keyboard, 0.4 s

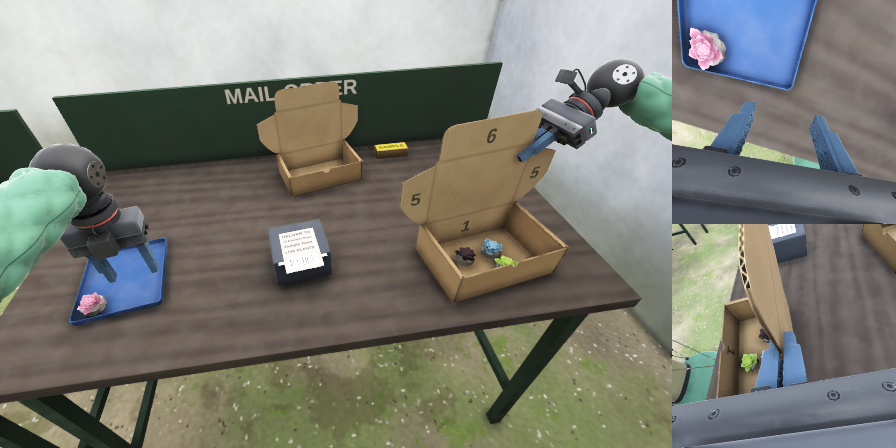R 378 385 631, -77 58 -26, -30 3 95, 2. L -388 478 414, 1 100 0, 95 -1 30, 61. Base. Camera 1416, -2 67 74, 100 3 0

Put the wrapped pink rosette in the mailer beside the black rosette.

R> x2 L> a105 f21 s6
